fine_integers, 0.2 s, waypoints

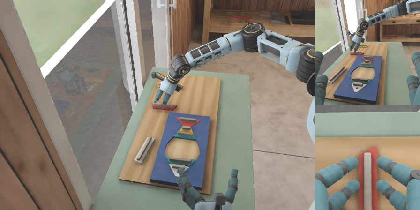R 565 -503 57, 42 -13 -90, -30 -95 -1, 24, tips 19 -20 131, 19 20 131, -19 20 131, -19 -20 131. L 488 83 276, -8 -99 -7, -99 9 -8, 112, tips 19 66 131, 19 -66 131, -19 -66 131, -19 66 131. Base. Camera 612 470 866, -3 -76 -65, -100 8 -5
56460,-50309,5667,29658,-4528,6906,2357,1857,-1980,13086,1857,1997,13100,-1857,2046,13063,-1857,-1965,13096,48846,8309,27621,11532,-13602,11705,11170,1858,6611,13104,1857,-6616,13100,-1857,-6616,13100,-1857,6614,13101,0,0,0

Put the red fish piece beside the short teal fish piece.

56590,-50316,4342,29588,-4493,6876,1540,1857,-1597,13088,1857,1497,13100,-1857,1646,13063,-1857,-1465,13096,48854,8320,27618,11545,-13599,11688,11170,1858,6612,13103,1857,-6616,13100,-1857,-6616,13100,-1857,6616,13100,5,1,-2
